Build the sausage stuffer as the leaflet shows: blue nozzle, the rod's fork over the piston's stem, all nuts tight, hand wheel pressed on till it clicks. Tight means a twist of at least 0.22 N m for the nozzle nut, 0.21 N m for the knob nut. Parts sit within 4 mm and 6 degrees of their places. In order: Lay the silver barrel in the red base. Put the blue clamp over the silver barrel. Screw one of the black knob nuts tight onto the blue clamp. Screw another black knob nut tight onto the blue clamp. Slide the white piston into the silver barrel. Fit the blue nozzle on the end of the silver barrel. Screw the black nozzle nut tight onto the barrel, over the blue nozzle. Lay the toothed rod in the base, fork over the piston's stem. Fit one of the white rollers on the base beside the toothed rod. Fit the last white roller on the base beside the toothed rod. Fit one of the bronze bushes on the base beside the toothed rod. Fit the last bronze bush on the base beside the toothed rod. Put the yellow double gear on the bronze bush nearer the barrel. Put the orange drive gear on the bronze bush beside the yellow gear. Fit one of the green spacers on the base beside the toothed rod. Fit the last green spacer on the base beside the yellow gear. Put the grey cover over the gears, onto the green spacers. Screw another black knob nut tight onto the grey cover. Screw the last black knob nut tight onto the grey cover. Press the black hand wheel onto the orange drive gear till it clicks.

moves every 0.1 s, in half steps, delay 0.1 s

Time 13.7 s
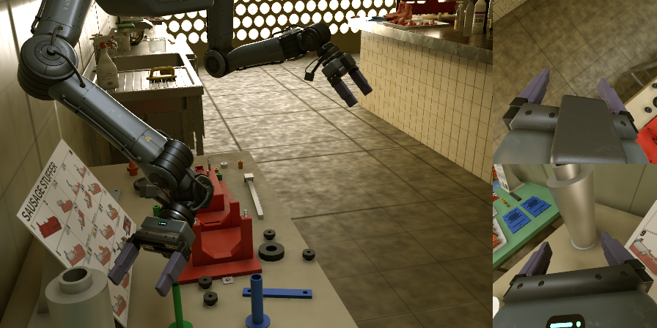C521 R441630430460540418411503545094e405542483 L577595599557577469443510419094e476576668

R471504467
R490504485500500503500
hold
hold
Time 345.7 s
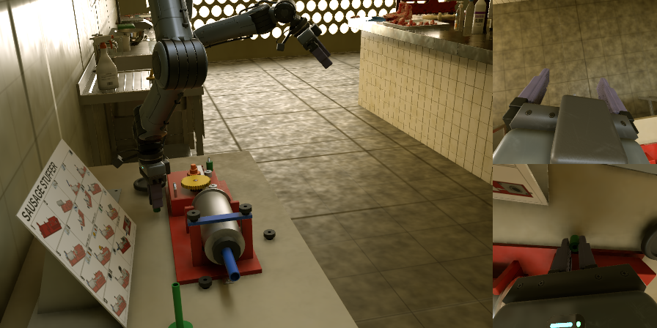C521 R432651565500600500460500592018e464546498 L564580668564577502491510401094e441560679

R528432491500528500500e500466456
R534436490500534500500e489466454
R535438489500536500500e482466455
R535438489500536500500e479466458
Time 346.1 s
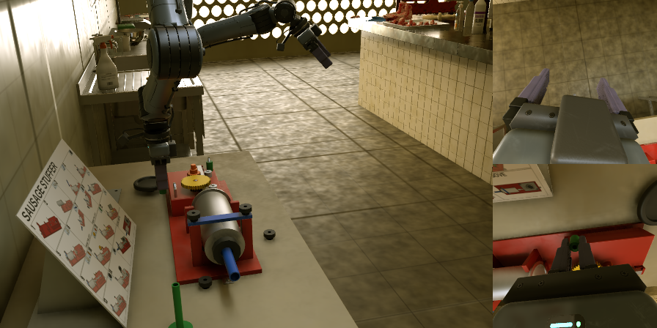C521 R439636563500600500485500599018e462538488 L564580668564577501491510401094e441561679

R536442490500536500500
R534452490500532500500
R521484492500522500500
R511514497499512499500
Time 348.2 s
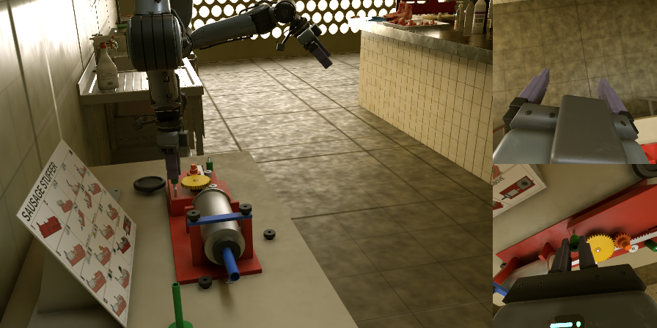C521 R445633562500600500506500600018e456535483 L564580668564577502491510401094e441561679

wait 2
R499502501
R500506503501500501500
R500510503
R500514503
R500500503500500500500
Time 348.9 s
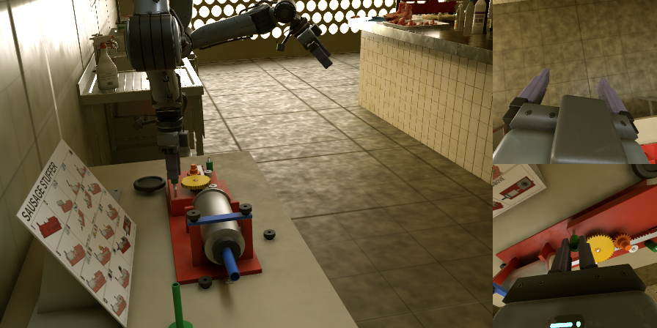C521 R445633562500600500506500600018e455535483 L564580668564577501491510401094e441560679

hold
hold
hold
hold
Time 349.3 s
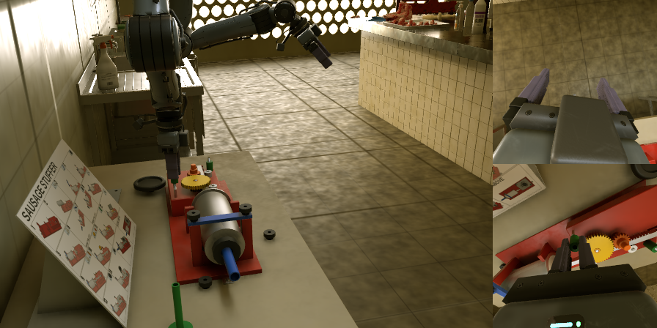C521 R445633562500600500507500600018e455535483 L564580668564577502491510401094e441561679

hold
hold
R501502499
R500504500
R500506500
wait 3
R501506499
R501504499
R500504497
R499506499
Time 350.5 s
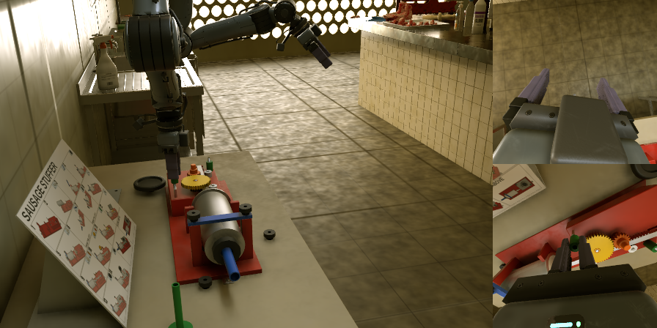C521 R445633562500600500506500600018e455535483 L564580668564577502491510401094e441561679

hold
R497506500
R499504501
hold
R500506503
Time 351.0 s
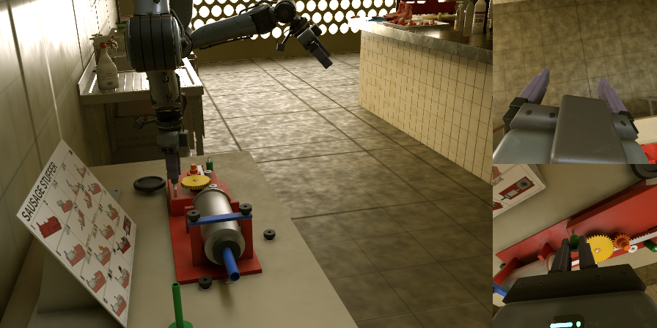C521 R445633562500600500506500600018e455535483 L564580668564577502491510401094e441561679

hold
R503506503
R503504500
hold
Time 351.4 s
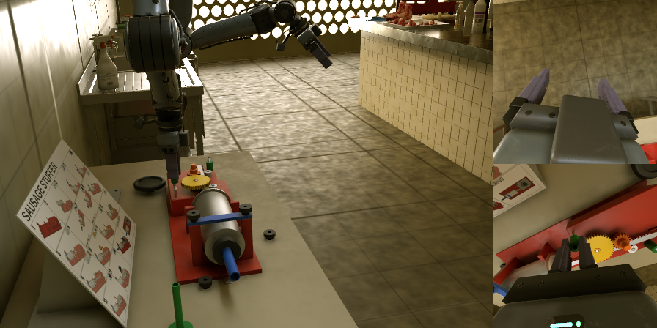C521 R445633562499600500506500600018e455535483 L564580668564577502491510401094e441561679

R506506500
R504506498
R503506497
R503504494
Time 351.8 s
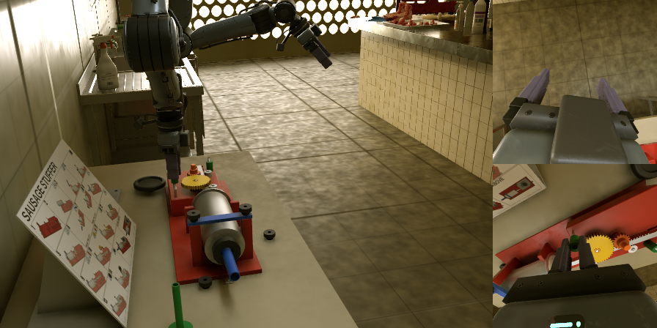C521 R445633562499600500506500600018e455535483 L564580668564577502491510401094e441561679

R501506496
R498506496
R497506497
R494506497
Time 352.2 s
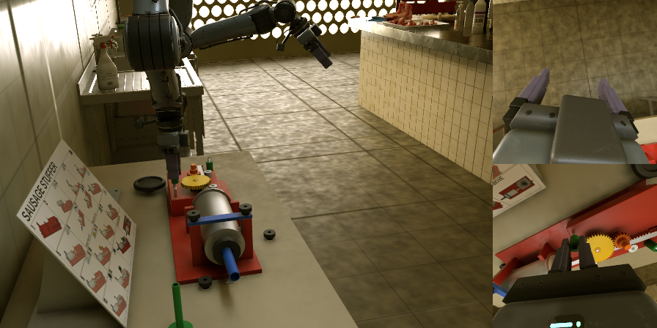C521 R446633562500600500507500600018e455535483 L564580668564577502491510401094e441561679

R493504499
R492506500
R493504504
R499502504
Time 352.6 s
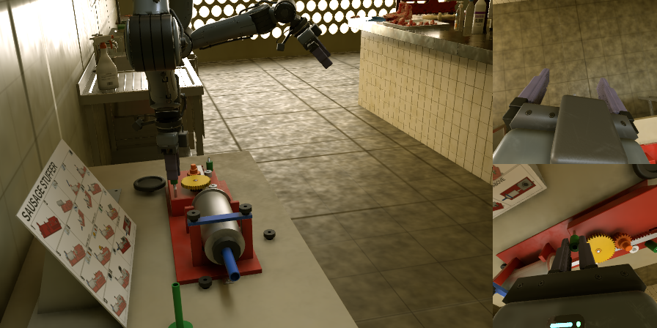C521 R445634562500600499507501600018e455535483 L564580668564577501491510401094e441561679

R499502501
R499504501
R499506501500500500500
R499506501499500499500
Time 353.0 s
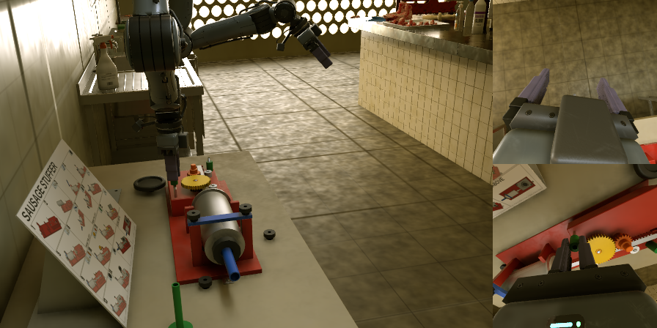C521 R445635562500600500507500600018e455535484 L564580668564577502491510401094e441561679

R499506501
R500506500
R500506500
R500506500
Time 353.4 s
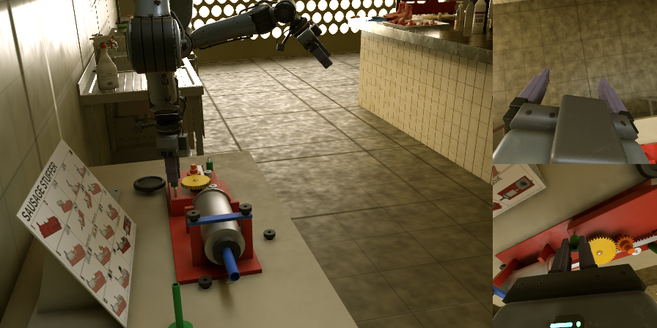C521 R445636561500600499507501600018e455536484 L564580668564577502491510401094e441561679

R501506501
R501506501
R500506500
R500506500
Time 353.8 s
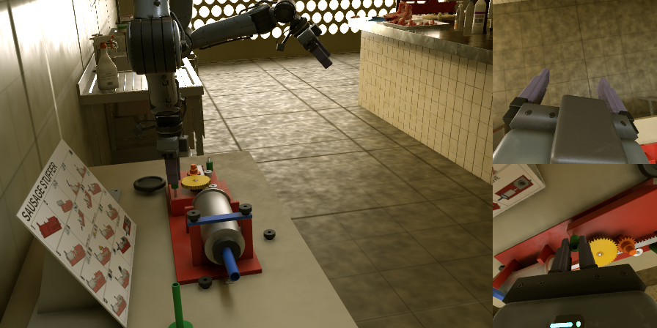C521 R445637562500600499507501600018e455536485 L564580668564577502491510401094e441561679

R500506500499500499500
R500506500
R500506500
R500506500
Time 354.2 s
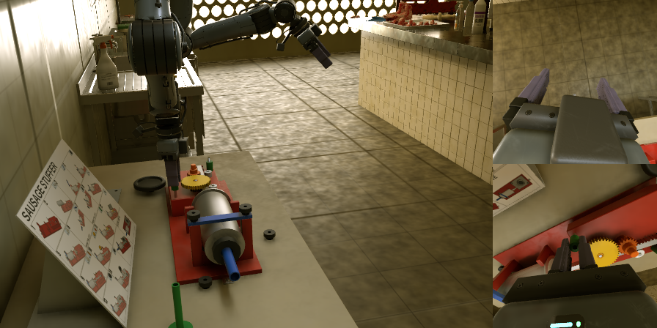C521 R445639561501600498507501600018e455537485 L564580668564577502491510401094e441561679

R500506500
R500506500
R500506500
R500506500
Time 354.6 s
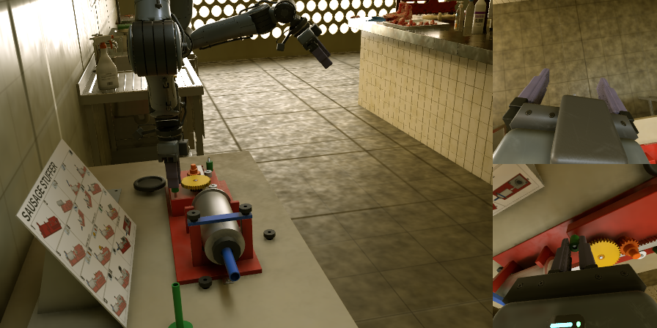C521 R445640561501600499507501600018e455538486 L564580668564577502491510401094e441561679

R500506500
R500508500
R500508500
R500506500
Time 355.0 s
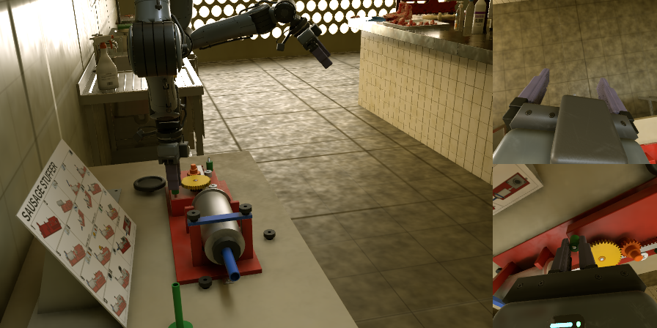C521 R445642561501600498507501600018e455538486 L564580668564577502491510401094e441561679

R500504500
R500506500
R500506500
R500506500
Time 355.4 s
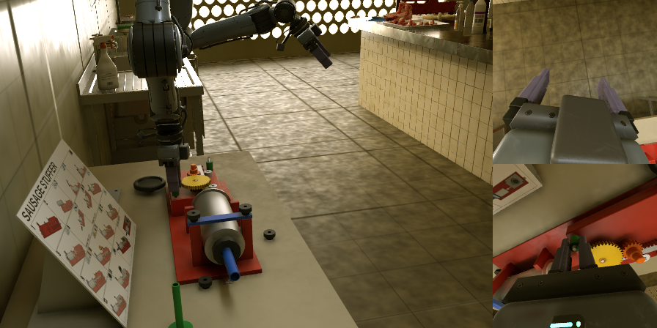C521 R445643561501600499507501600018e455539487 L564580668564577502491510401094e441561679

R500506500
R500506500
R500506500
R500506500
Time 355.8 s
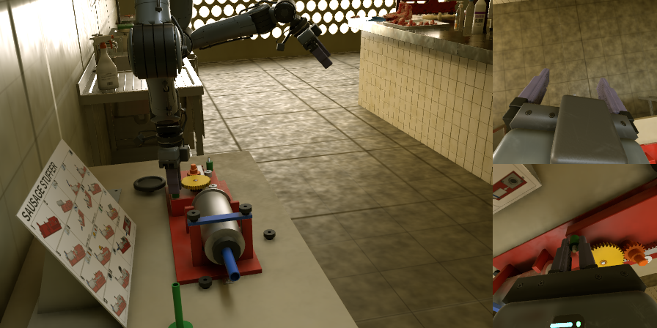C521 R445644561501600499507501600018e455539487 L564580668564577502491510401094e441561679

R500508500
hold
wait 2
R501506499
hold
